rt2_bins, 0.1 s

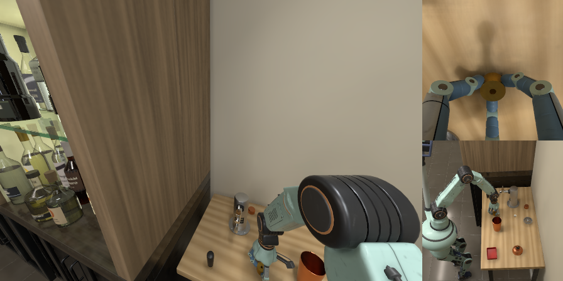R 433 -16 20, -1 0 -100, -37 93 0, 29, tips 0 -22 146, 20 10 146, -20 10 145. Camera 67 207 727, 94 -3 -34, -3 -100 0

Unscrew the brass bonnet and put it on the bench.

0 128 128 129 128 128 128 230 128 123 131 135 131 133 121 131 132
